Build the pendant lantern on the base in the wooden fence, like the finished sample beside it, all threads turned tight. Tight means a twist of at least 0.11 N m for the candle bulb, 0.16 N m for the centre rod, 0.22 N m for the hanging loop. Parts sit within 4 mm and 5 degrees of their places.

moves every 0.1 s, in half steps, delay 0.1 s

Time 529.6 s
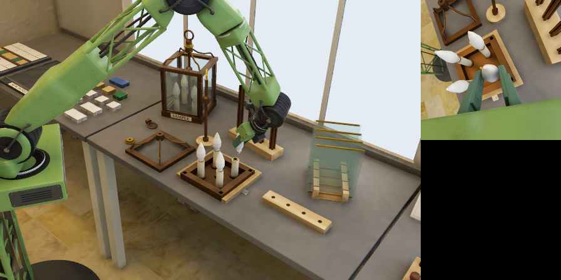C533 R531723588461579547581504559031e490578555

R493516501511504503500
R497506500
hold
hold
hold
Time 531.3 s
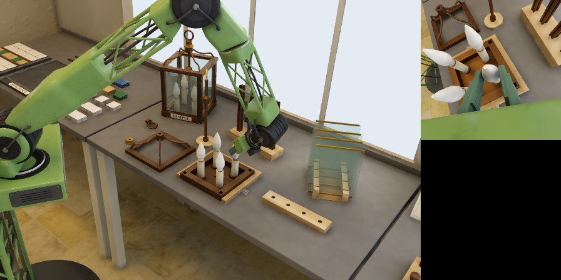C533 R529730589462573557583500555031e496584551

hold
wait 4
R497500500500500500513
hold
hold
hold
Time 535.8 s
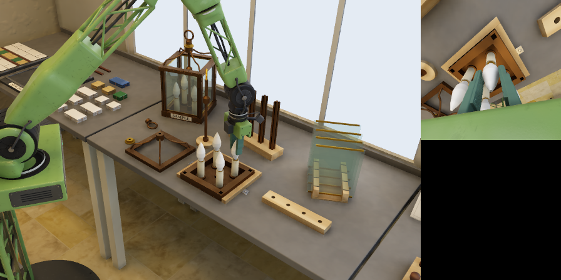C533 R531732586500600500537500407030e477566574

R499500499500582500500
R500500500500584500500
R499500501500584500500
R499500501500582500500
R499500501501582499500
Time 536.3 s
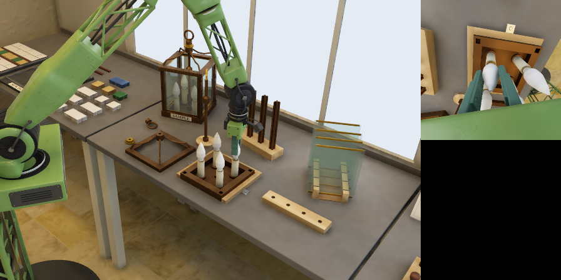C533 R531732586500600500462500408030e478567574

R500500500500582500500
R500500500500582500500
R499500501501582499500
R499500501500584500500
R499500501500584500500
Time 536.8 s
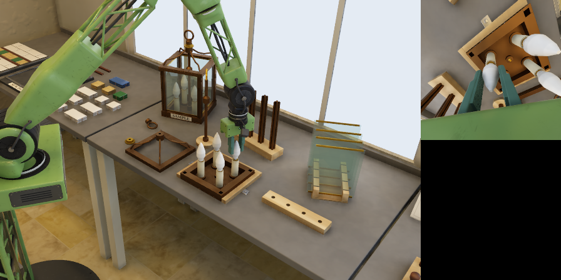C533 R531732586500600500408500460030e478567574

R499500501501582499500
R499500501500582500500
R500500500500582500500
R501500501501582499500
R501500501500584500500
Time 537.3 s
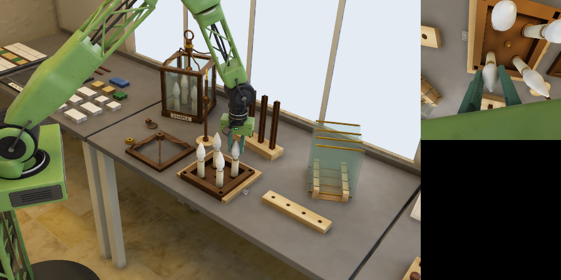C533 R530732586500600500406500535030e478567574

R501500501500584500500
R501500501501582499500
R501500501501570499511
R501500501500538500500
hold
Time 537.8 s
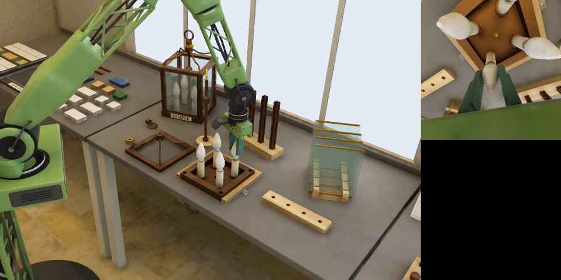C533 R530732586500600500450500587034e478567574

R500500500
hold
hold
R500500500500466500500
R500500500500434500500
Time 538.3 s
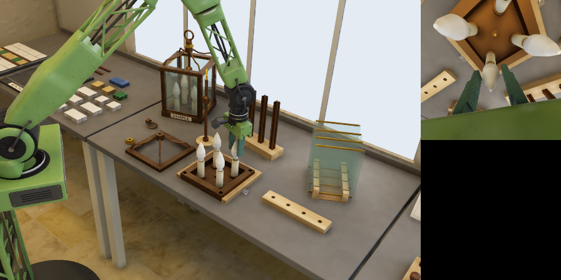C533 R531732586500600500449500586042e478567574

R500500500500420500500
R500500500500418500500
R500500500500418500500
R500500500500418500500
R500500500500418500500
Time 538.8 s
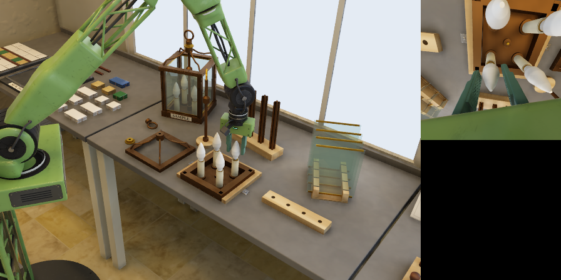C533 R531732586500600500404500529042e478567574

R500500500500418500500
R500500500500418500500
R500500500500418500500
R500500500500418500500
R500500500500420500500
